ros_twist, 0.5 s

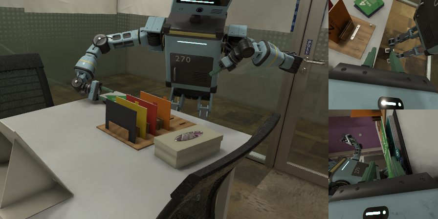R 356 -418 57, 1 98 -18, 15 -18 -97, 45. L 349 155 262, -23 -67 -71, -94 33 -1, 39. Base. Camera 1844 225 576, -92 -20 -34, -23 97 7

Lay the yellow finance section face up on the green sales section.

right_twist: {linear: {x: 0.015, y: -0.066, z: 0.057}, angular: {x: -0.05, y: -0.06, z: 0.02}}
right_gripper: {position: 0.053}
left_twist: {linear: {x: 0.000, y: 0.000, z: 0.000}, angular: {x: 0.00, y: 0.00, z: 0.00}}
left_gripper: {position: 0.039}
cmd_vel: {linear: {x: 0.000, y: 0.000}, angular: {z: 0.000}}
